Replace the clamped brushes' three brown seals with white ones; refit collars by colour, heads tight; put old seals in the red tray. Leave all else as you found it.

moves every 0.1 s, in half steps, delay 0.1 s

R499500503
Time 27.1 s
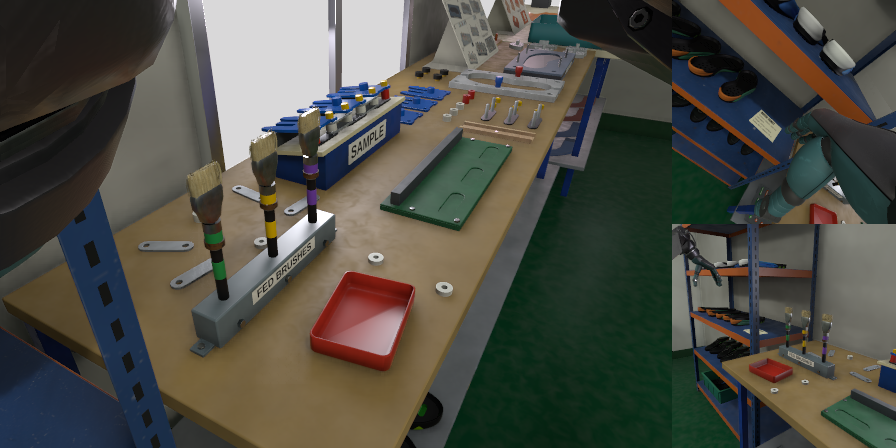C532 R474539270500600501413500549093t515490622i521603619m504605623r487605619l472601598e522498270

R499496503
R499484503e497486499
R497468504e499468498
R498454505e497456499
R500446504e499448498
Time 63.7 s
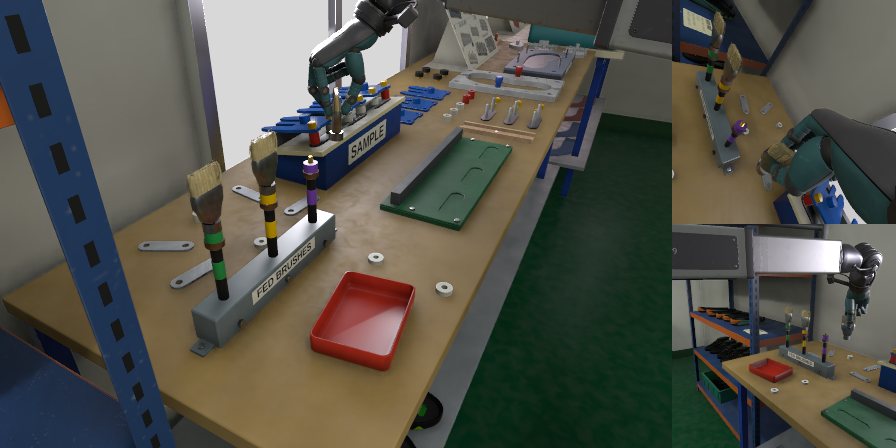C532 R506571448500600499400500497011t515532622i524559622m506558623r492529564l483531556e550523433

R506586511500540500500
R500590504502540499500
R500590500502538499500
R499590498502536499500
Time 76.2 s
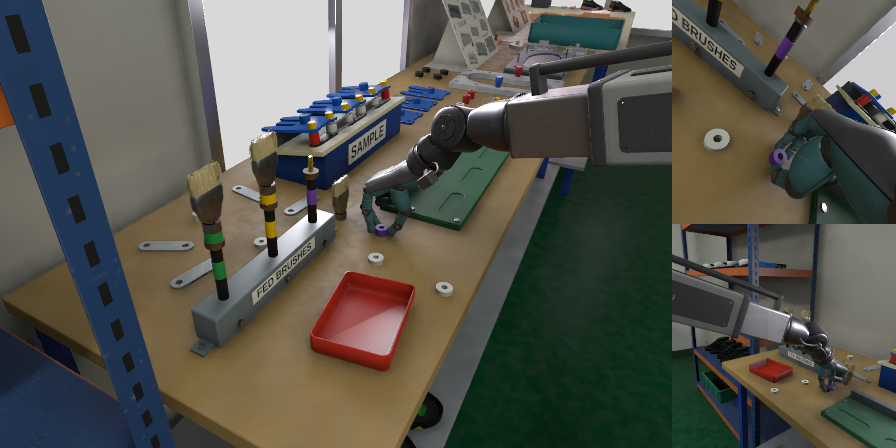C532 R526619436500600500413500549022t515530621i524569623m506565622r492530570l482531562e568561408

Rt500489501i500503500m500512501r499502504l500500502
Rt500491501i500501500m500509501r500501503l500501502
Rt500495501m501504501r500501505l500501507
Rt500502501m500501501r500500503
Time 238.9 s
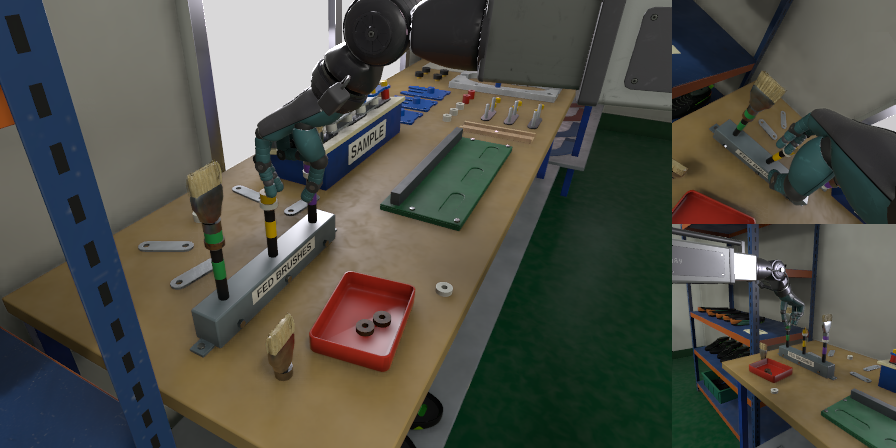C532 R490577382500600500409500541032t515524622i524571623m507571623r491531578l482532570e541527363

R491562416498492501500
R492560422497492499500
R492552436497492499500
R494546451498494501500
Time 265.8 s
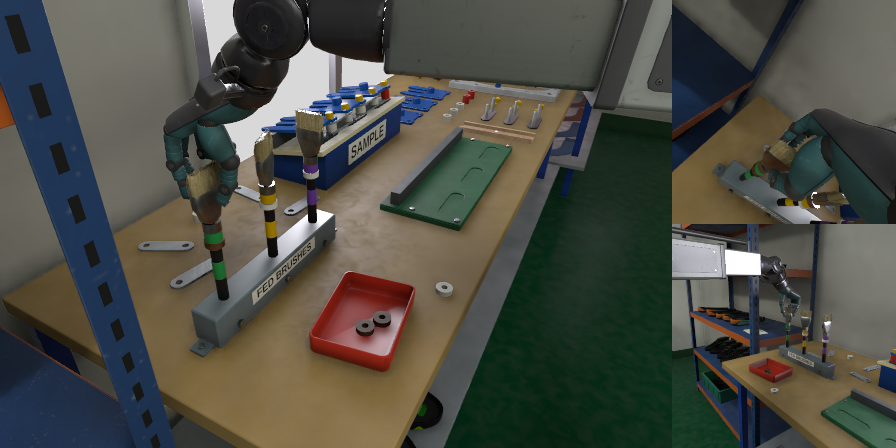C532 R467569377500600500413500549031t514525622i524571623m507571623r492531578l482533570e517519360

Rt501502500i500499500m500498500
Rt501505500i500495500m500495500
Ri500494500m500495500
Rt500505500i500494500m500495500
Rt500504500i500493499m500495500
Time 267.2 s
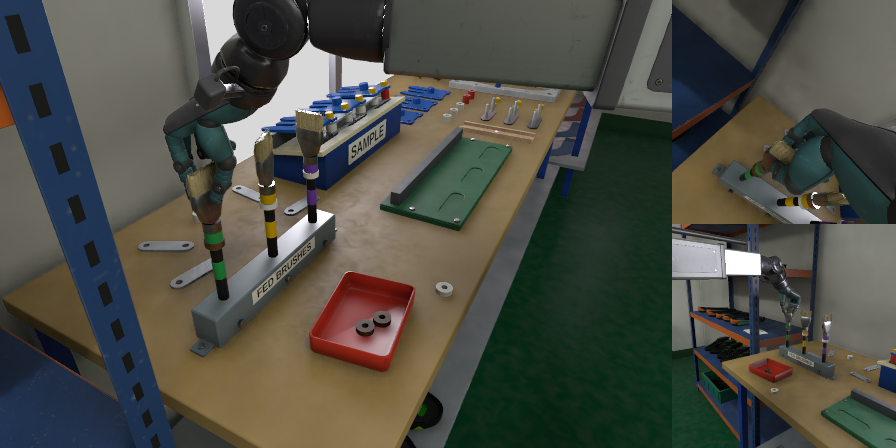C532 R467569377500600500413500549011t515535621i523561623m506561623r492531575l483531567e517519360

R502500504500448500500t502522491r500499496l501499496
R502500504498434501500r500499496l501499496
R500500504498432501500m500488494r500499496l501500496
R500500504498430501500r500499496
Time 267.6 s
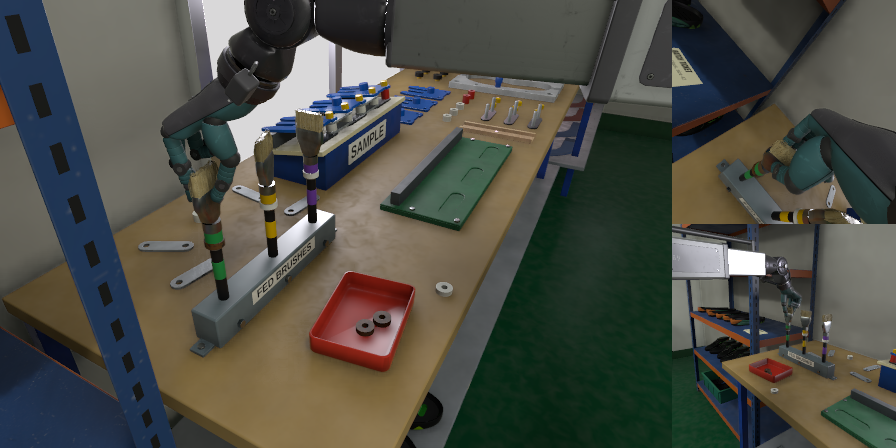C532 R467569377500600500402500521011t516535621i523561623m505560623r492529571l484530562e518519367

R500500504500434500500r500499496l500500498
R502500504500458500500r500499496l500500498
hold
hold
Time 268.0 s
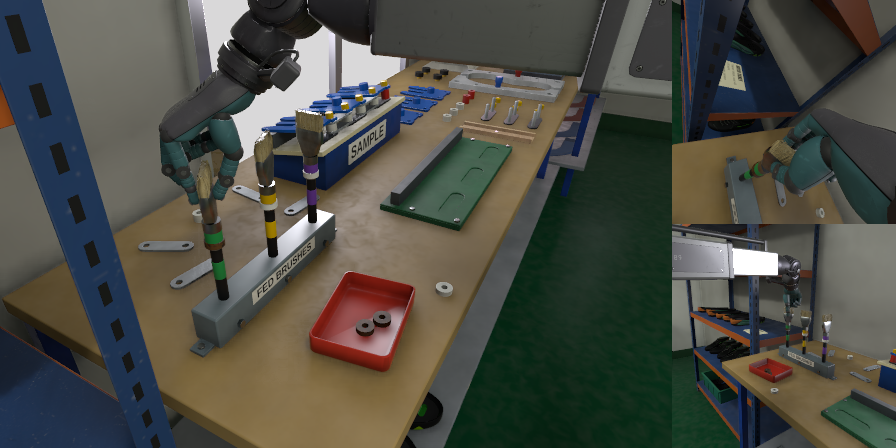C532 R466569377500600500402500479011t516535622i523561623m506560623r492528567l483530558e516519377

Rr500500497l500501499
Rt500517493i499491498m500491496r500500498
Rt500506498i500497499m500497499r500500499l500500501
Rt500499500i500501500m500501500r500500501l500499501
hold
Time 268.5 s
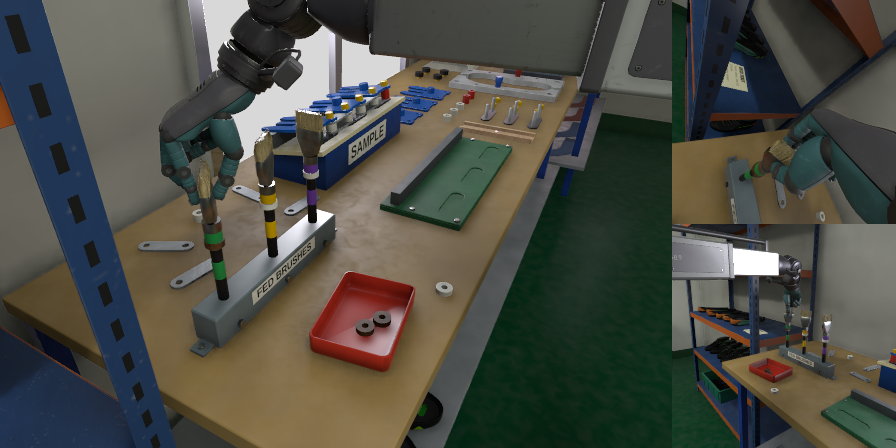C532 R466569377500600500402500479011t516535622i523561623m507561623r492528565l483531557e516519377

Rt500499500r500500501
R499500503t500499500i500501500m500500499
Rt500497500i500502500m500502500
Rt500493500i500508500m500507500r500500503l500500502
Rt499490500i500509500m500510500r500500504l500501508
Rt499489500i500510500m500511500r499502508l500501507
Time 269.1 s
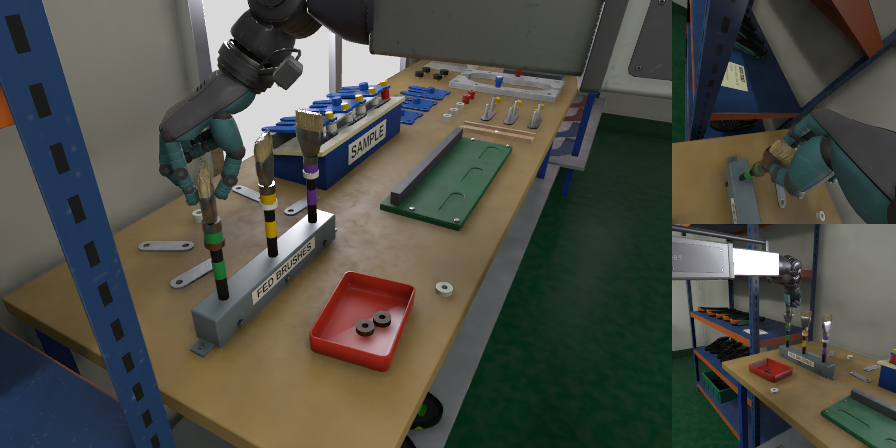C532 R467569377500600500402500479020t516530622i523566623m506565623r492528567l483530558e516519377

Rt499489500i500510500m500511500r499501504l500501506
Rt500491500i501508500m500509500r500501503
Rr500501502l500501503
Rr500501502
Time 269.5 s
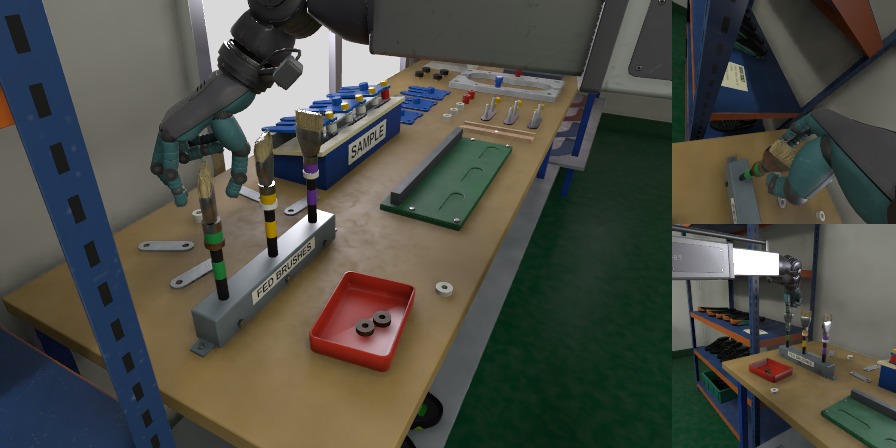C532 R466569377500600500402500479048t515516622i524579623m506580623r492529574l483531565e516519377

R497498504i500501500r500501502l500501503
R481494515t500499500r500501502
R459490525l500501502
R446492523l500501502
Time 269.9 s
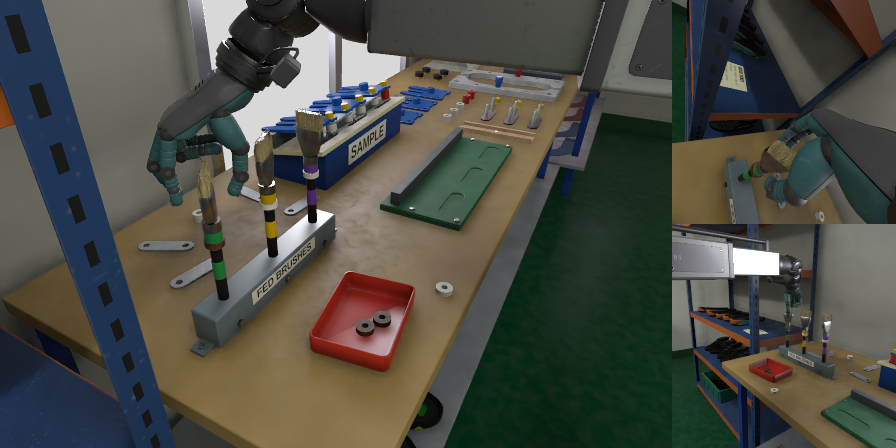C532 R465568378500600500402500479051t515515622i524581623m506581623r492530577l482532568e515519378

R445498512500502500500l500501502
R451500493500504500500
R457500476
R473500463498504501500t500501500l500500501
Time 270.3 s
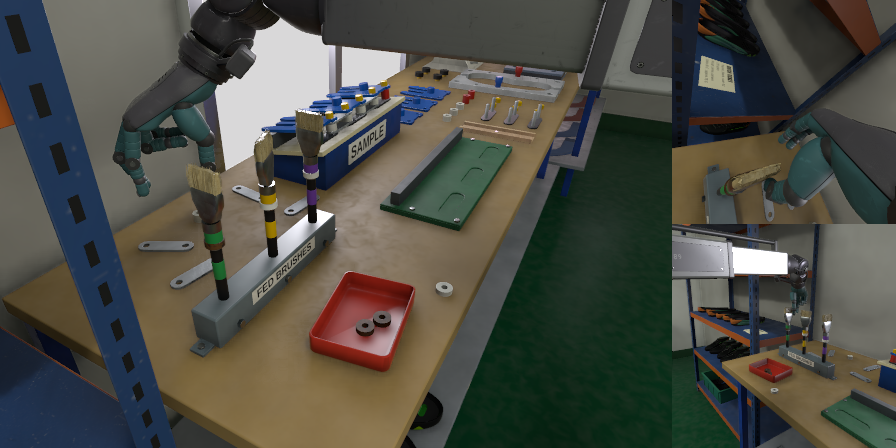C532 R454567380501600500402501480053t515513622i524581623m506581623r492531578l482532570e504518380

R490500457t501501500
R516500462501504502500t502501500
R535500467501504502500
R549500485500504500500t503500500
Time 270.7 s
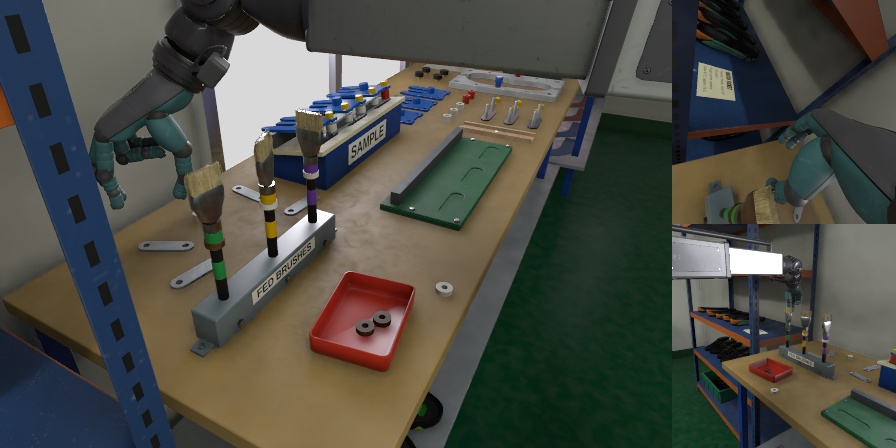C532 R453567371500600500402500482050t513515622i524581623m506581623r492531578l482532570e504518371

R553500505500504500500
R547498524500504500500t502497500
R537498539500504500500
R516500546500504500500t499497501
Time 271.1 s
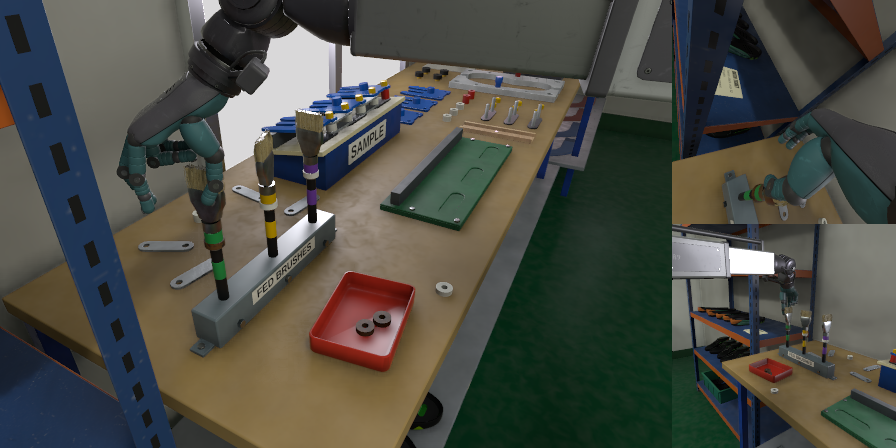C532 R461567371500600500401500485050t517516622i524581623m506581623r492531578l482532570e512518371

R496500550500504500500t497497501
R473500542499504498500
R457500530t496499500
R448500510500504500500t496501499
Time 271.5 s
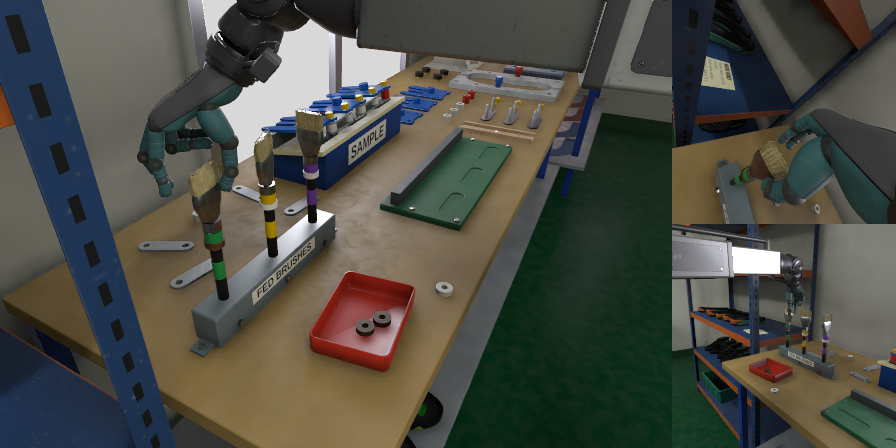C532 R462567380500600500401500488054t517512623i524581623m506581623r492531578l482532570e512518378

R448500492t497502499
R459500475501504502500t499503499
R474500462
R498500455500504500500t502502500
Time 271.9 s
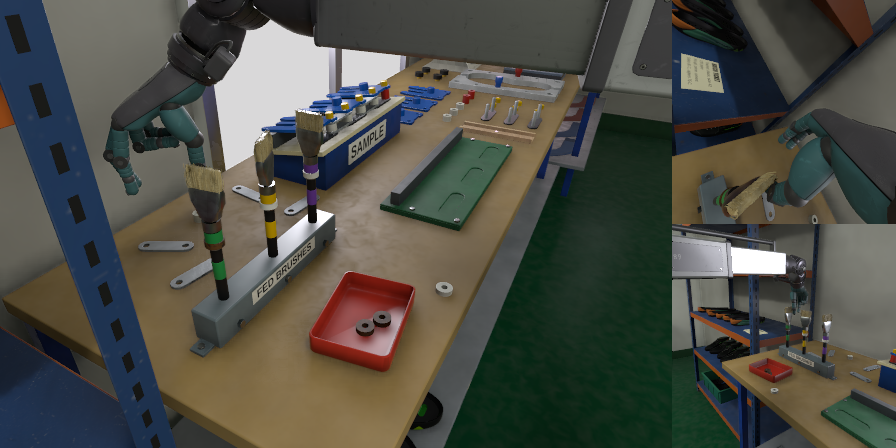C532 R451567378500600500400500490053t512513622i524581623m506581623r492531578l482532570e502518375

R519500460500504500500t503501500
R536498471498504501500
R550498486498504501500t504500500
R551500506500504500500t503498500
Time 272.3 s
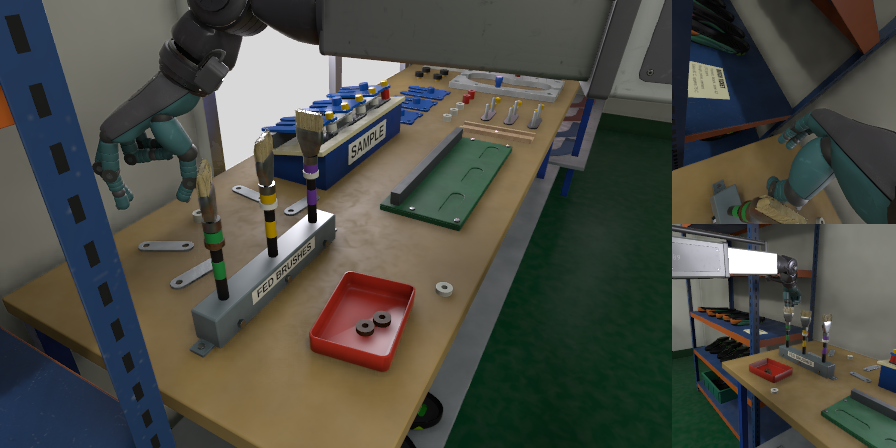C532 R454567371500600500400500492050t513516621i524581623m506581623r492531578l482532570e505518370

R547500524500504500500
R533500539500504500500t500497501
R515500549500504500500t498497501
R490500549500504500500t497497501
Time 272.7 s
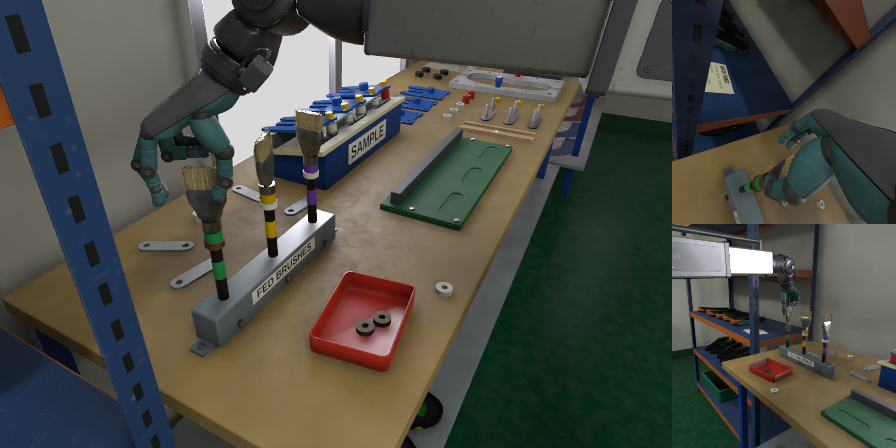C532 R463567374500600500400500496050t518516622i524581623m506581623r492531578l482532570e515518371

R471500543500504500500
R454500525t496500500
R451500511500502500500t497501499
R465500503500502500500t498502499
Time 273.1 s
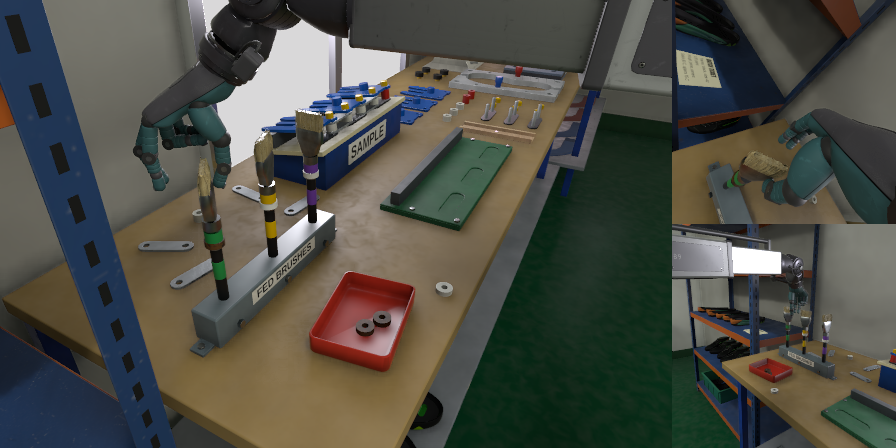C532 R459567382500600500400500498055t516511623i524581623m506581623r492531578l482532570e510518378

Rt500503499
hold
Rt501502500
R497500499
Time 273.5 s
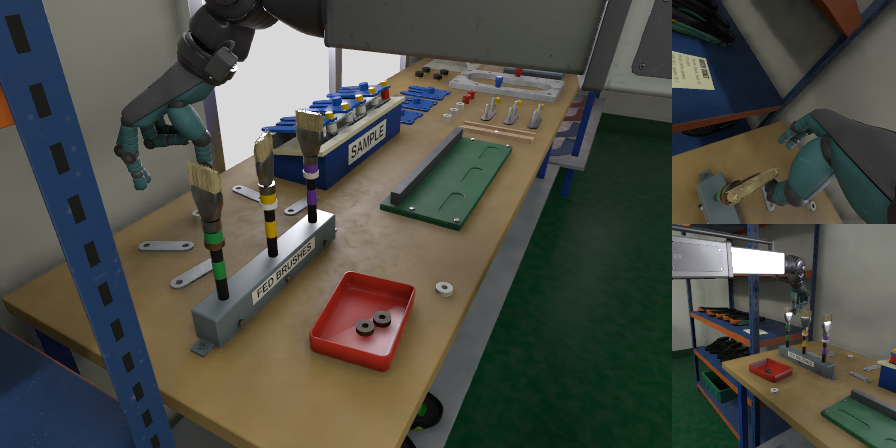C532 R454567383500600500400500499053t513513622i524581623m506581623r492531578l482532570e506518378

R484500488500502500500t502502500
R474498473500504500500
R482498462500504500500t503502500
R498500458500504500500t504501500
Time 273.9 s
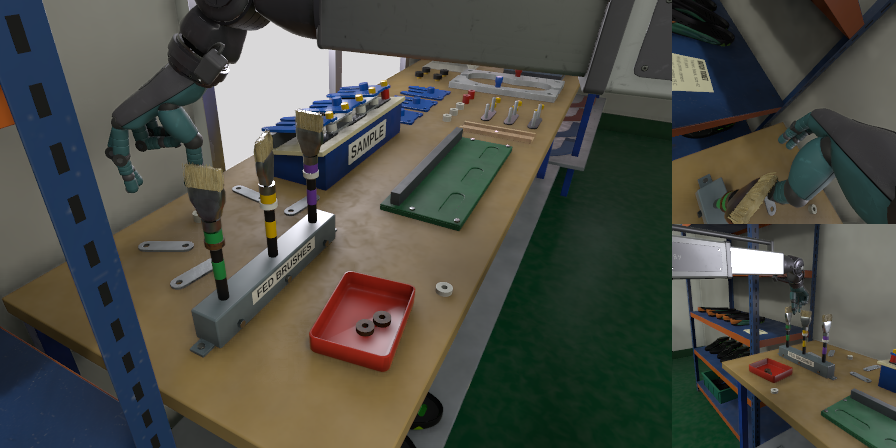C532 R451567380500600500400500500051t513515622i524581623m506581623r492531578l482532570e503518375

R521500463500504500500
R539500472500504500500t504500500
R551498488500504500500
R553498505500504500500t502497500
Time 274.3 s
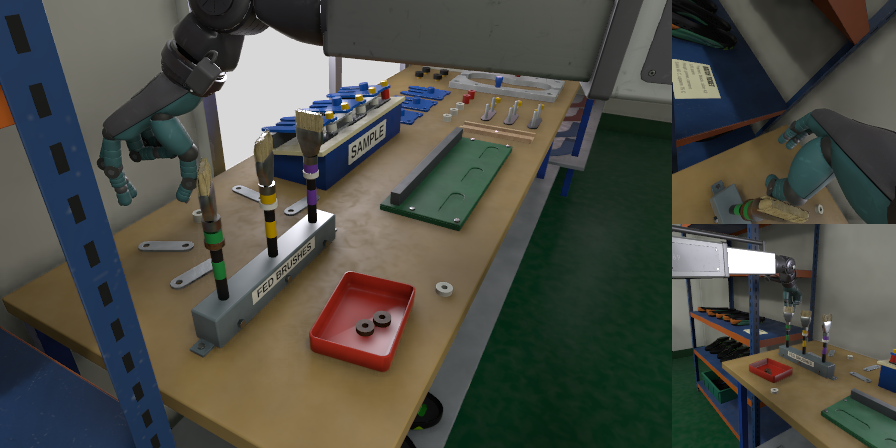C532 R454567372500600500400500503048t516517621i524581623m506581623r492531578l482532570e506518368

R545500528500504500500t500497500
R531500540500504500500t499497500
R511500549t497497500
R490500549500504500500t496497500
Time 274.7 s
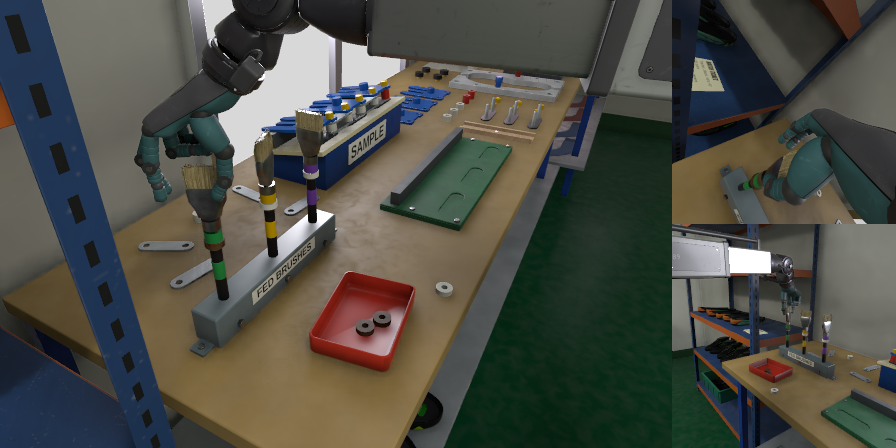C532 R463567376500600500400500506050t519516621i524581623m506581623r492531578l482532570e515518370

R468500541t496499500
R454500528500504500500t496501500
R447500506500504500500t497502499
R450500488500504500500t498503499
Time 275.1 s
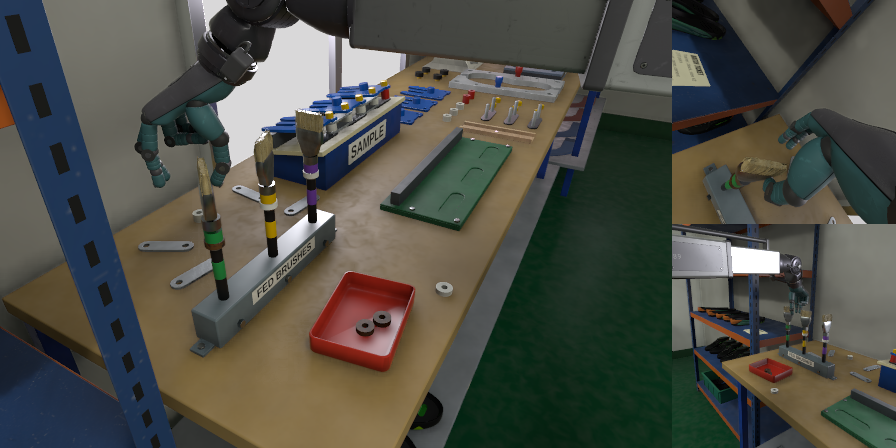C532 R457567384500600500400500509053t514513622i524581623m506581623r492531578l482532570e507517376

R464500472t500503499
R482500462500504500500
R504500457t503502500
R517498461498504501500
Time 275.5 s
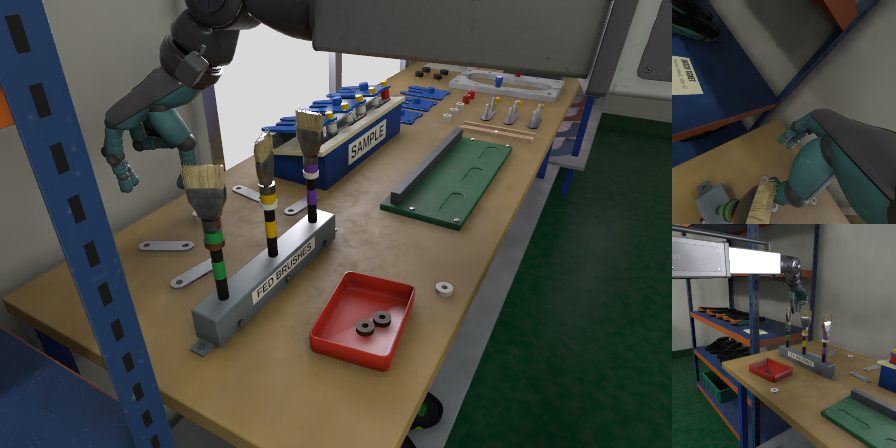C532 R451567379501600500401501510050t512516620i524581623m506581623r492531578l482532570e502517372

R511498474t504500500
R496500484500502500500
R498500483t502497501
R513500477t500497501
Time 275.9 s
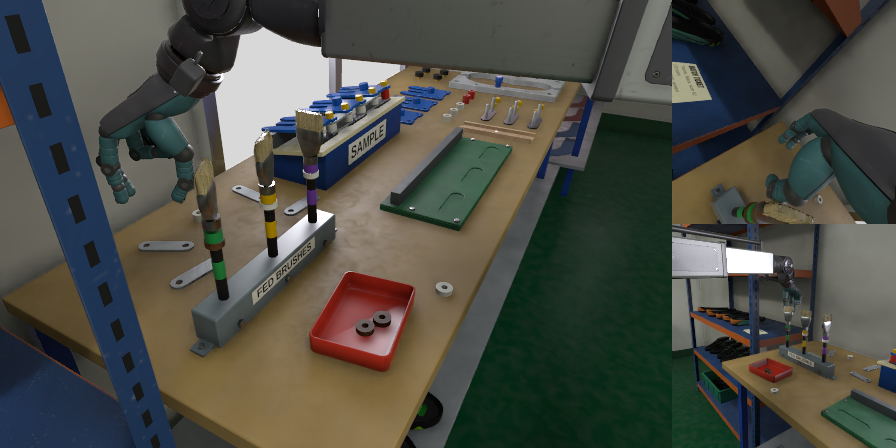C532 R452567372500600500401500512049t516517620i524581623m506581623r492531578l482532570e504517365

R535500481
R551500493
R556500515
R551500531
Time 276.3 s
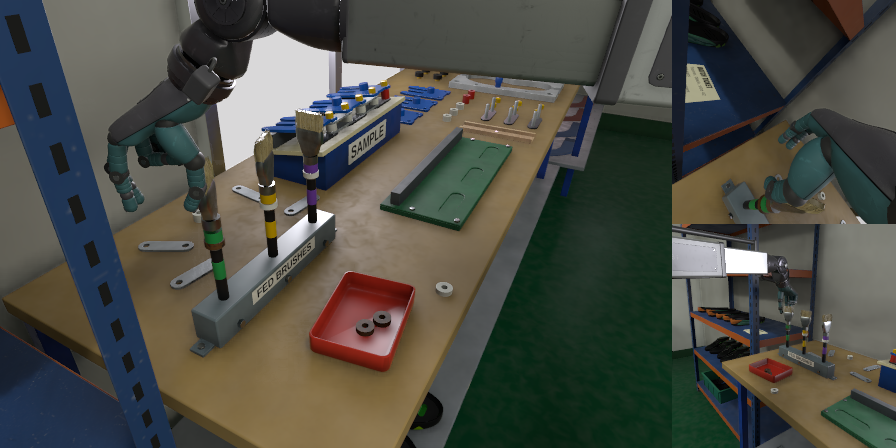C532 R458567368500600500401500512051t516514621i524581623m506581623r492531578l482532570e510517362

R537504543
R525510546500500500500
R512508530
R505504513
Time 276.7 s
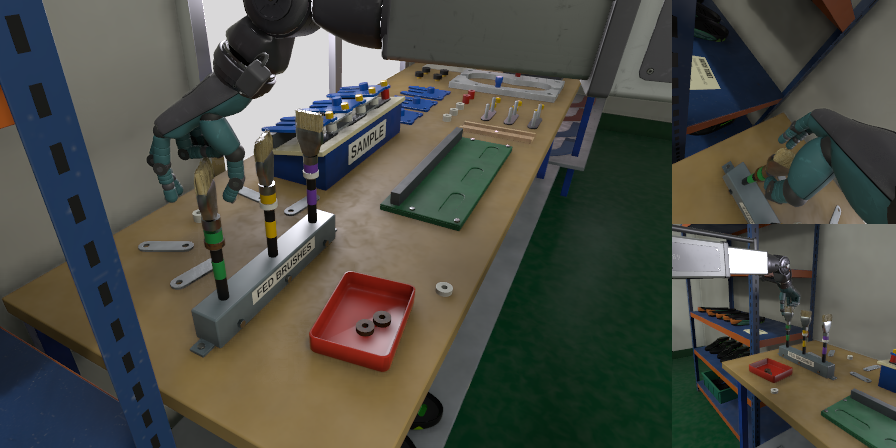C532 R466568375500600500401500512052t516514621i524581623m506581623r492531578l482532570e518518368

hold
hold
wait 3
R497500504t499502501i500498500m500496500
R495500503t499505501i500494500m500493500
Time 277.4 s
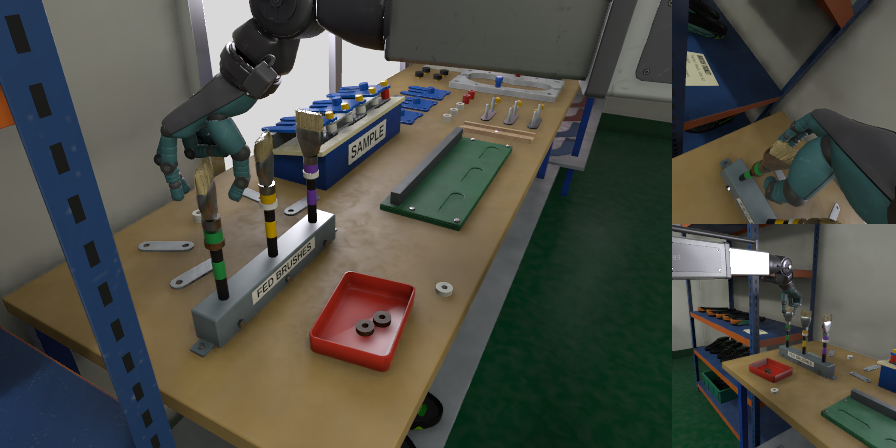C532 R467568377500600500401500512051t516514621i524581623m506581623r492531578l482532570e519519369

R495500503t499508500i500491500m500490500
Rt500509500i500489500m500489500
Rt500507500i500493500m500495500
Rt500505500i500494500m500495500
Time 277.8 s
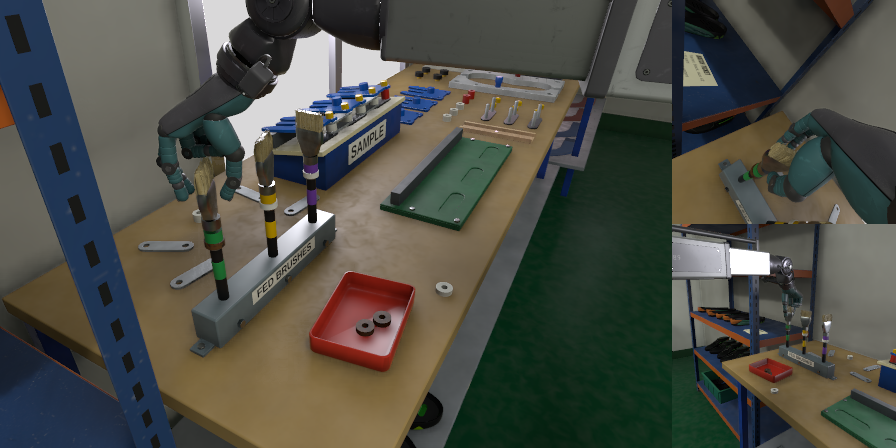C532 R466568377500600500401500512032t515523622i524570623m506569623r492531578l482532570e518519369

Ri500496500m500496500
Rt500504500
Rt500502500i500498500m500499500
Rt501508498i499494499m500496499r500500498l500500499
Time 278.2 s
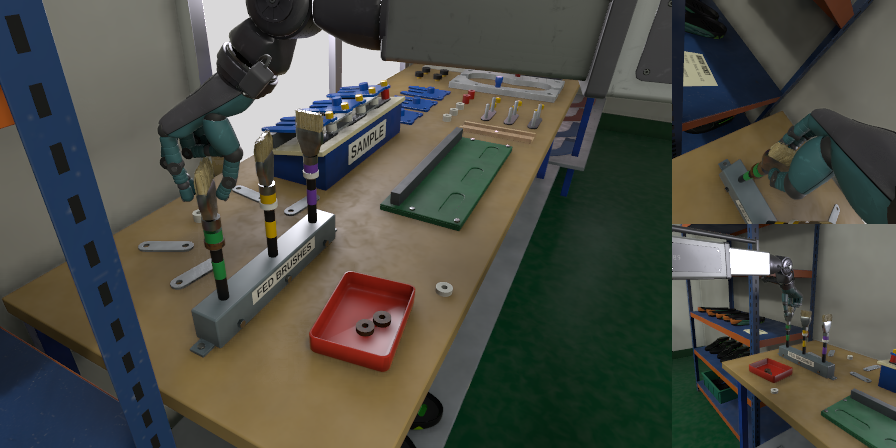C532 R466568377500600500401500512023t515527622i524565623m506565623r492531578l482532570e518519369

Rt500502500i500496500m500496500r499500500l500500501
Rt500504500i500495499m500495500
Rt500498500m500496500
Ri500497499m500499500
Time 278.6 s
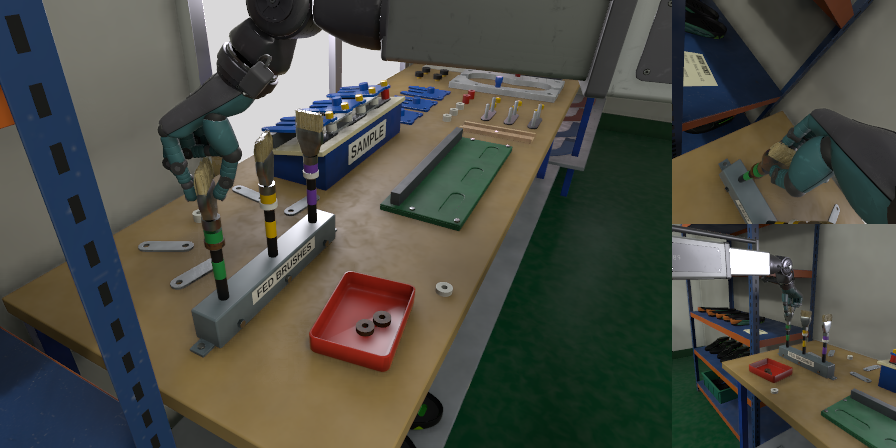C532 R466568377500600500401500512015t515530622i524560622m506561623r491531578l481532571e518519369

Ri500499500
Rm500501499
Rt500504500i500503501m500497499r500500499l501500500
Rt501512497i499499500m499493498r500499497l501500497
Rt502519493i499495498m499489496r501499496l502499496
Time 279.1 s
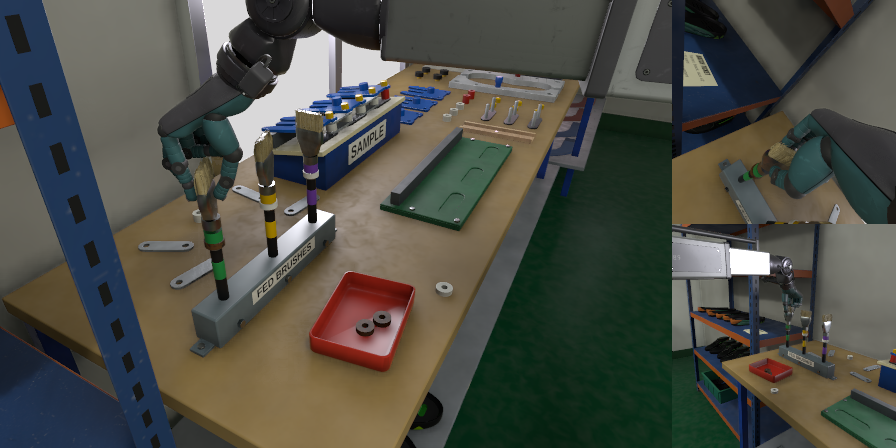C532 R466568377500600500401500512014t515531622i523560622m506561623r491531578l482532570e518519369

Rt502519493i499493498m499488495r501499496
Rt502520493i499492498m499487495r500499496l502500496
R499498503500484500500r500499496l502500496
R499498503500456500500m500488495r500499496l501499496
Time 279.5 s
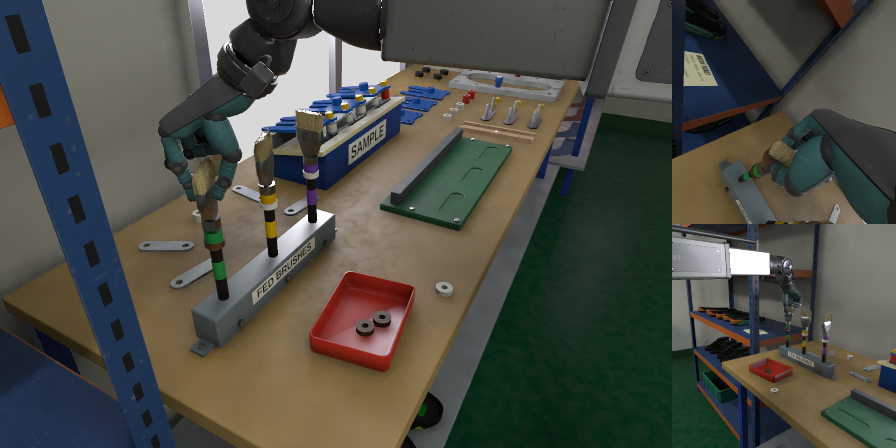C532 R466568377500600500401500511011t516533621i523559622m505559623r492530574l483531565e518519369

R499498503500434500500r500499496l501499496
R499496503498426501500t500519492r500499496l500499496
R498494501498424501500t499519492r500499496
R498494501500424500500r500499496l500500498
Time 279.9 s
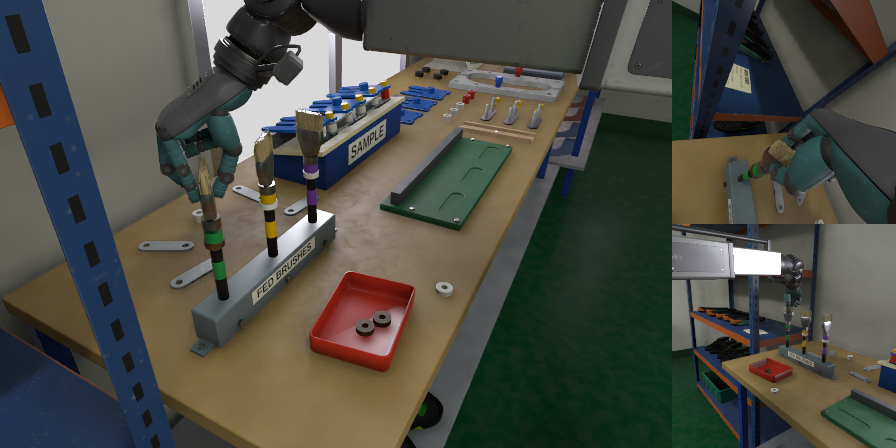C532 R466568377500600500406500466011t517532622i523559622m507558623r492528569l483530560e515519378

R498494501500440500500
R499494503497468499500m499490495r500500497l501501499
hold
R501500502
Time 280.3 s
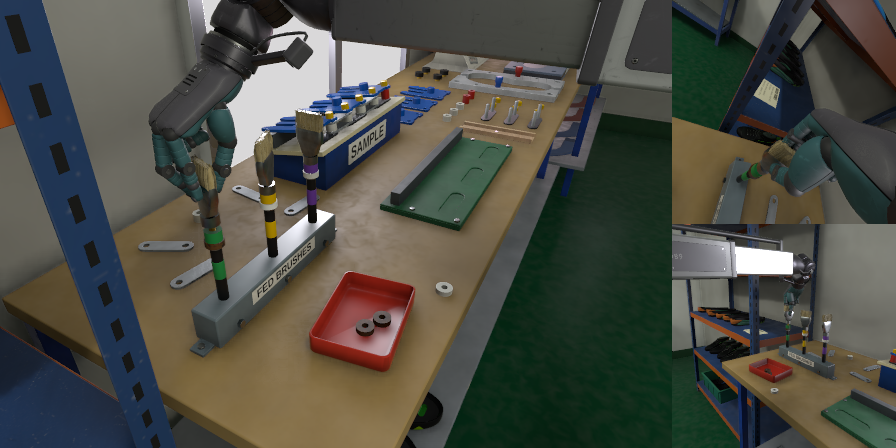C532 R465567377500600500423500436011t516532621i523559622m507559623r492528566l484531558e507518387

hold
R501496502t499519492i499493498m499489495r500501498
R501488502
R505478497500506500500
R511474487500512500500r499500497
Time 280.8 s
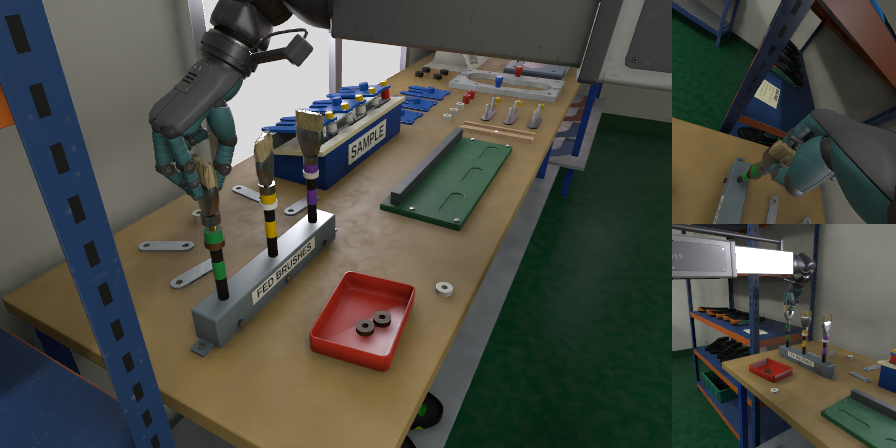C532 R466566377500600500423500436011t516532621i523559622m507559623r492528566l484531557e508517387

R523478471500522500500
R539488451500530500500
R550500438500536500500
R551508435500540500500
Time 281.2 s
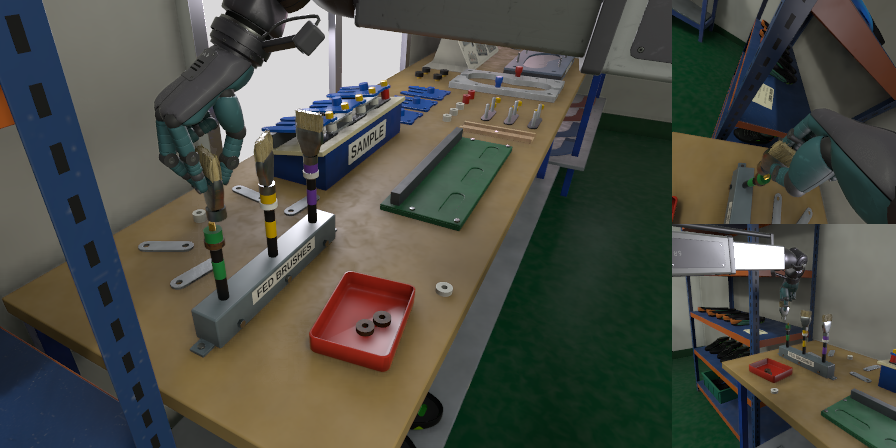C532 R472562369500600500413500451011t516532621i523558622m507559623r492528565l484531557e519514374

R544520444500540500500
R539536451500540500500
R531550460500538500500
R523560471500538500500
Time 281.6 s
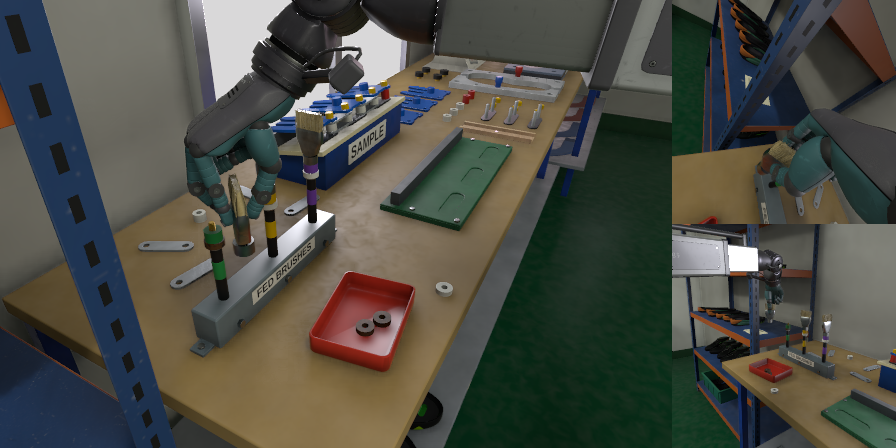C532 R481568357500600500402500478011t516532621i523558622m507559623r492528565l483531557e532520358

R514568483500540500500
R509572491500540500500
R504572495500540500500
R504574498500540500500
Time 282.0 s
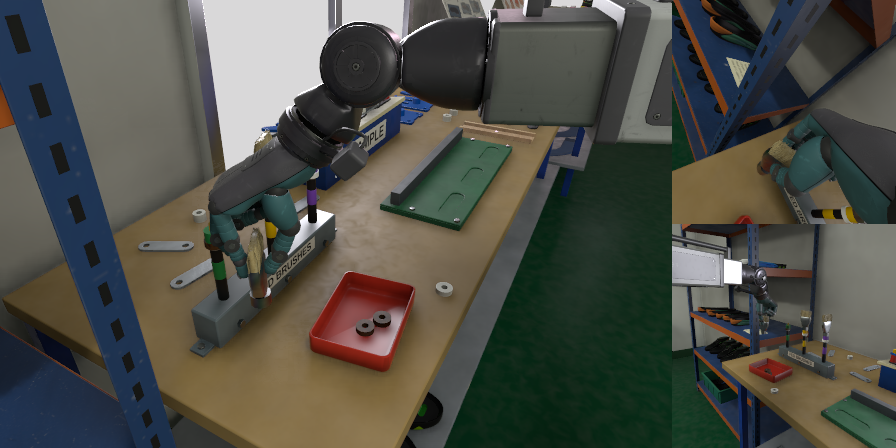C532 R483580354500600500400500503011t516532621i523558622m507559623r492528565l483531557e536529351

R501576502500540500500
R501580502500540500500
R501576502500536500500
R500568500500530500500
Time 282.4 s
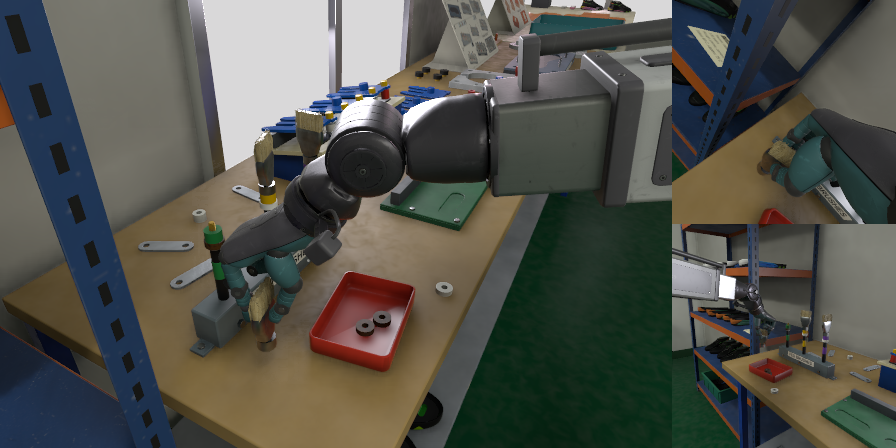C532 R484598353500600500406500534011t516532621i523558622m507559623r492528565l483531557e536545343

R499556503500524500500
R499540503500518500500
R499524503499510498500
hold
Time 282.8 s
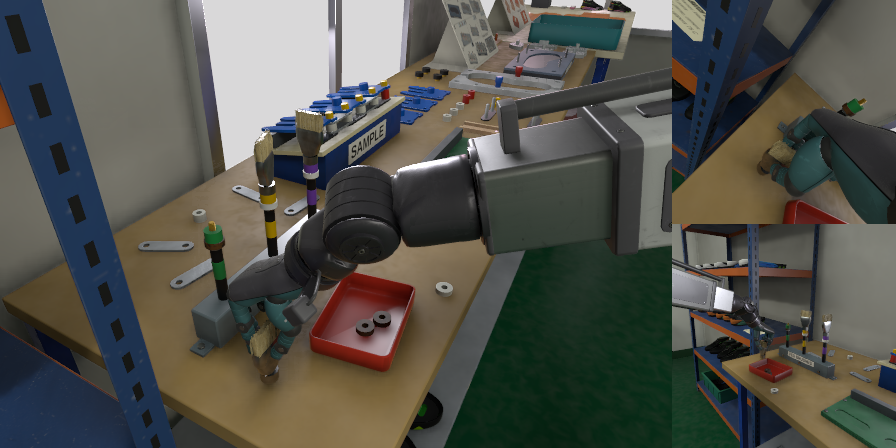C532 R484609353499600500413500548011t516532621i523558622m507559623r492528565l483531557e534553340

R501502502
R501502502500500500500
hold
hold
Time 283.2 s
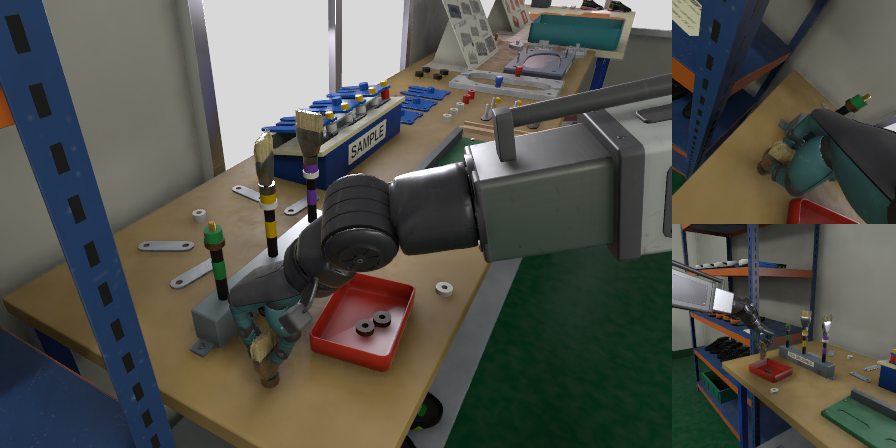C532 R484610353500600500413500549011t516532621i523558622m507559623r492528565l483531557e534553340

hold
R499504503
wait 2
Rt499515495i499496499m499491496l501500500
Rt500505499i500499500m500497499r500500499l500500501
Rt500499500i500501500m500501500r500500501l500500501
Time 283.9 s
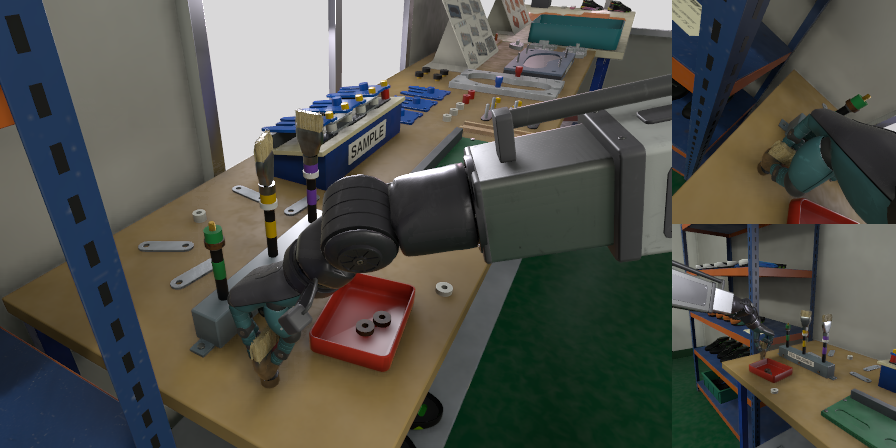C532 R484610353500600500413500549012t516532622i523559622m507559623r492528564l483531556e534553340

Rr500500501l500500501
Rt500500499i500501500r500500499
Rt500500499i500501500m500501499r500500499
Rt500498500i500503501m500503500
Rt500494500i500508501m500509500r500500503l500500503
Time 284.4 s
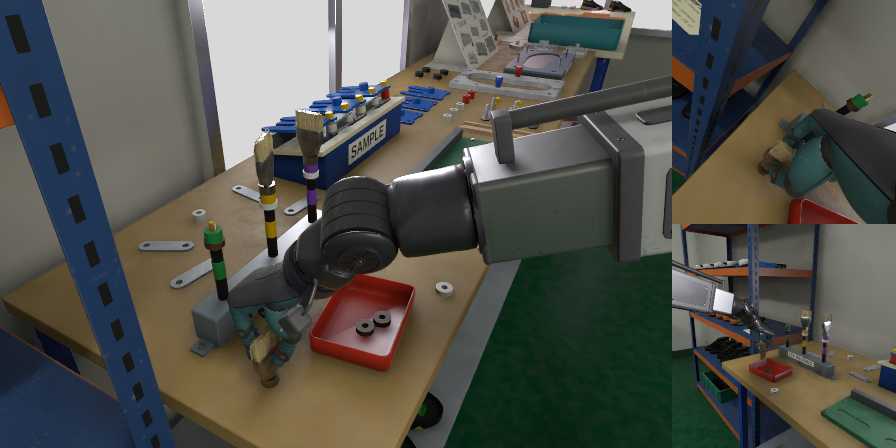C532 R484610353500600500413500549015t516530621i523560622m507560623r492528565l483531557e534553340

Rt500492500i500510500m500510500l500499505
Rt499494501i500508500m499508500r499502507l500501509
Rt499498501m499503500r499502506l500501506
Rt500501500r500501505l500501504
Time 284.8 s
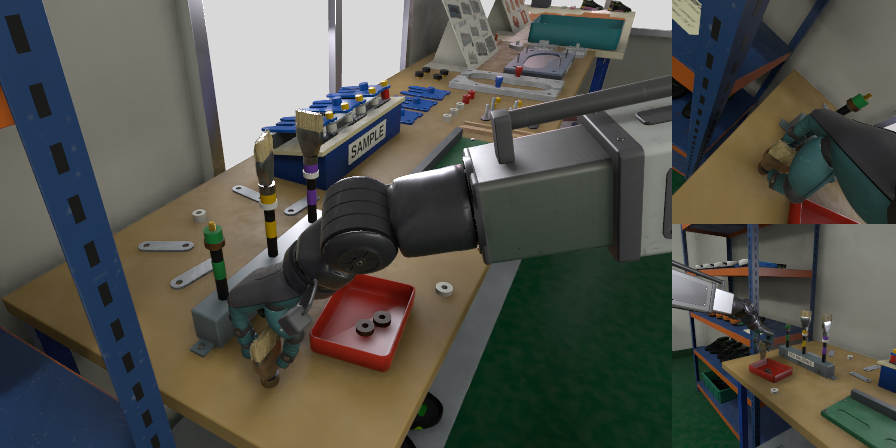C532 R484610353500600500413500549033t515522622i523570623m507571623r492529571l483531563e534553340

R501496502t500502500r500501503l500501502
R501482502r500501503l500501502
R499466503r500501503l500501505
R499444503
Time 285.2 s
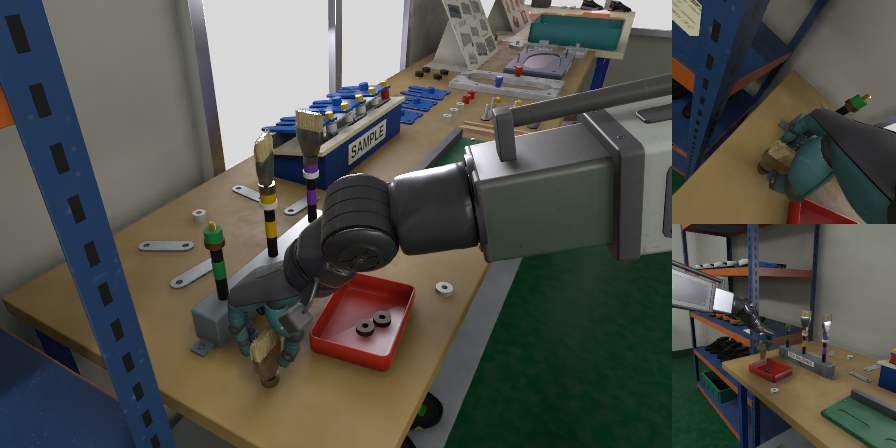C532 R484609353500600500413500549032t515524622i524571623m506571623r492530576l482532566e534552340

R499426503l500500502
R498408505l500500502
R496402509
R488404520
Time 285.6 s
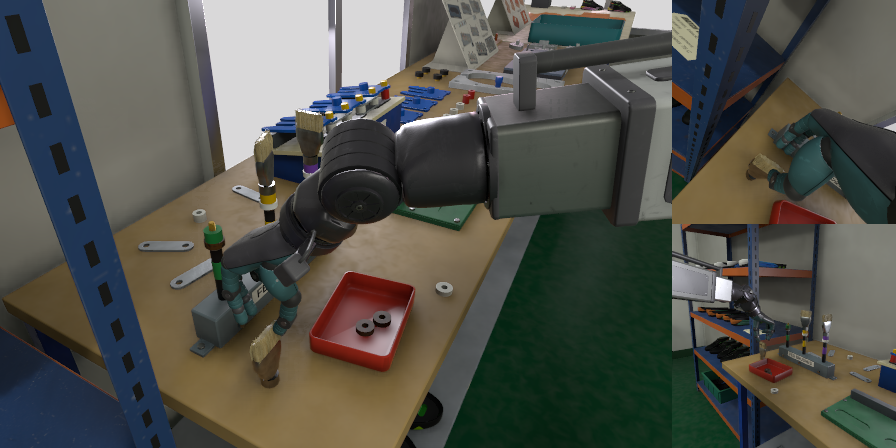C532 R483591353500600500413500549032t515524622i524571623m506571623r492531578l482532570e534536340

R477412533
R463430552
R452450567
R449472574
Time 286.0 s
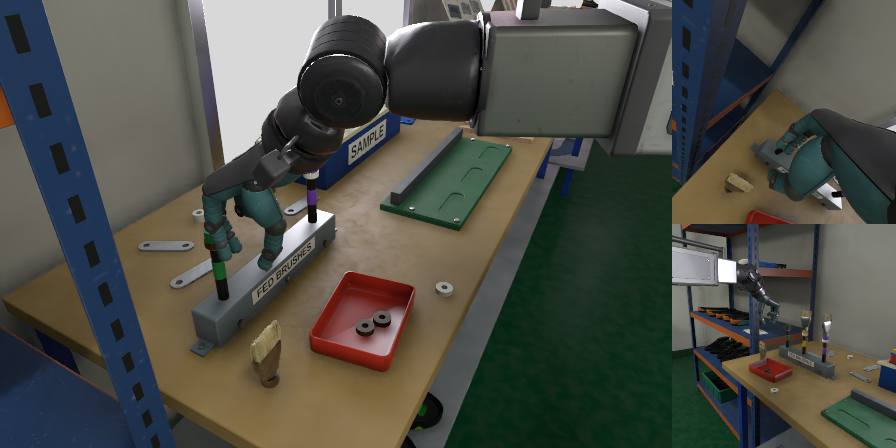C532 R479576359500600500413500549032t515524622i524571623m506571623r492531578l482532570e530525345

R452484570
R459496559
R467502548
R480510529
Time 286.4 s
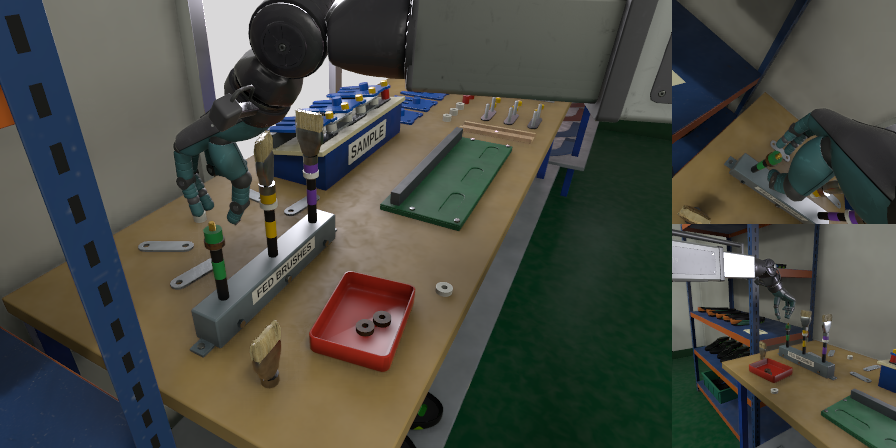C532 R469572374500600499413501549032t515524622i524571623m506571623r492531578l482532570e518522359

R493516515
R500514504
hold
hold
